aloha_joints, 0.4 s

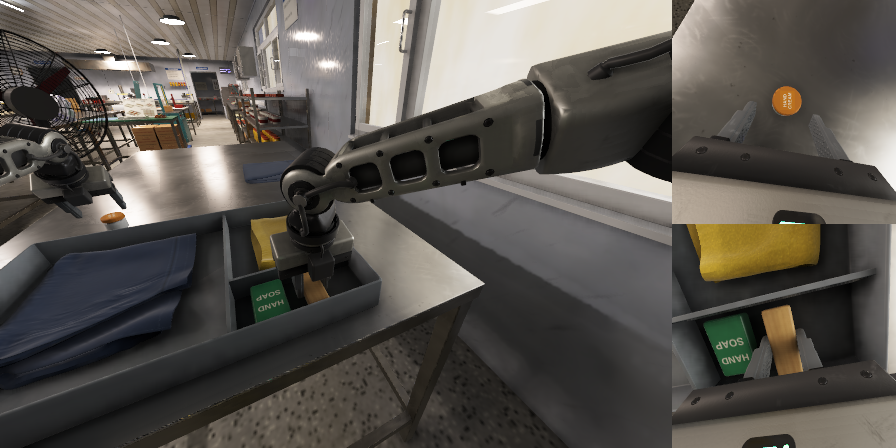R joints 121 -4 -112 89 -66 62 50, 403 108 37, 17 12 -98, 57 -82 0, 33. L joints 110 65 -111 44 -96 63 25, 527 692 77, 40 39 -83, 70 -71 1, 75. Torso joints 228. Base. Head 10 30. Camera 129 16 326, 85 15 -50, 17 -98 0
[1.926, 1.139, -1.930, 0.775, -1.683, 1.101, 0.445, 0.68, 2.117, -0.064, -1.952, 1.560, -1.151, 1.081, 0.871, 0.30, 0.228, 0.000, 0.000, 0.000, 0.175, 0.525]

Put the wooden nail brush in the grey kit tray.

[1.924, 1.137, -1.930, 0.772, -1.681, 1.100, 0.444, 0.68, 2.101, -0.072, -1.969, 1.561, -1.166, 1.061, 0.887, 0.26, 0.228, 0.000, 0.000, 0.000, 0.176, 0.524]
